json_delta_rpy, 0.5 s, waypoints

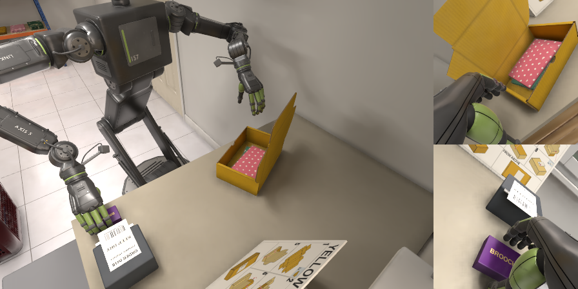R 378 -451 823, 19 -1 -98, 94 -27 19, 69, tips 15 4 125, 21 89 125, 4 89 126, -12 90 122, -28 91 108. L 477 174 945, 6 -2 -100, -92 38 -6, 95, tips 15 8 124, 21 -102 125, 4 -102 125, -13 -102 122, -27 -98 106. Base. Camera 872 -531 1460, -46 58 -67, 79 62 0

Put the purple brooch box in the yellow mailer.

{"right": {"position": {"x": 1.9, "y": 0.4, "z": -5.2}, "rotation": {"roll": 1.8, "pitch": 5.8, "yaw": 0.1}, "thumb": {"thumb_x": 0.0, "thumb_y": 1.0, "thumb_z": -1.0}, "index": {"index_x": 0.4, "index_y": 0.4, "index_z": -0.2}, "middle": {"middle_x": 0.1, "middle_y": -0.4, "middle_z": 0.0}, "ring": {"ring_x": 0.0, "ring_y": 0.2, "ring_z": 0.0}, "little": {"little_x": 0.0, "little_y": 0.1, "little_z": 0.0}}, "left": {"position": {"x": -4.5, "y": 66.3, "z": 9.9}, "rotation": {"roll": -0.9, "pitch": -1.6, "yaw": -10.7}, "thumb": {"thumb_x": 0.1, "thumb_y": 0.5, "thumb_z": -0.6}, "index": {"index_x": 0.2, "index_y": 0.9, "index_z": 0.0}, "middle": {"middle_x": 0.0, "middle_y": -0.1, "middle_z": -0.2}, "ring": {"ring_x": 0.0, "ring_y": -0.2, "ring_z": 0.0}, "little": {"little_x": -0.8, "little_y": -3.3, "little_z": -2.0}}, "base": {"forward": 0.0, "left": 0.1, "turn_left": 0.0}}
